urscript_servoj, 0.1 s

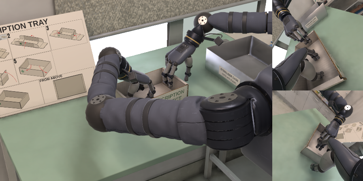R joints 83 28 -91 68 122 -60 -62, 598 -58 54, 0 7 -100, -2 100 7, 60, tips 15 10 124, 23 84 125, 6 84 126, -10 40 67, -22 39 60. L joints 71 29 -74 66 103 -69 -59, 603 97 18, -1 0 -100, -2 100 0, 47, tips 15 -16 124, 23 -78 125, 6 -78 125, -10 -41 64, -21 -39 58. Torso joints 678. Base. Camera -473 782 882, 72 -44 -54, -53 -85 -1
servoj([1.4428, 0.4816, -1.5917, 1.1850, 2.1210, -1.0434, -1.0896]) # right
rq_move(97) # right
set_thumb([0.015, 0.010, 0.124]) # right
set_index([0.023, 0.084, 0.125]) # right
set_middle([0.006, 0.084, 0.126]) # right
set_ring([-0.010, 0.040, 0.067]) # right
set_little([-0.022, 0.039, 0.060]) # right
servoj([1.2313, 0.4987, -1.2857, 1.1605, 1.7972, -1.1965, -1.0342]) # left
rq_move(130) # left
set_thumb([0.015, -0.016, 0.124]) # left
set_index([0.023, -0.078, 0.125]) # left
set_middle([0.006, -0.078, 0.125]) # left
set_ring([-0.010, -0.041, 0.064]) # left
set_little([-0.021, -0.039, 0.058]) # left
set_torso([0.678])
set_base([0.000, 0.000, 0.0000])

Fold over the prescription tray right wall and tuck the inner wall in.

servoj([1.4971, 0.4933, -1.6009, 1.2108, 2.1430, -1.0623, -1.0578]) # right
set_thumb([0.015, 0.009, 0.124]) # right
set_index([0.024, 0.084, 0.126]) # right
set_middle([0.006, 0.083, 0.126]) # right
set_little([-0.021, 0.039, 0.060]) # right
servoj([1.2832, 0.5191, -1.2636, 1.2072, 1.8083, -1.2416, -0.9785]) # left
rq_move(127) # left
set_thumb([0.015, -0.015, 0.124]) # left
set_index([0.023, -0.079, 0.125]) # left
set_middle([0.006, -0.079, 0.125]) # left
set_ring([-0.010, -0.041, 0.066]) # left
set_little([-0.021, -0.039, 0.060]) # left
set_base([0.000, 0.000, 0.0001])
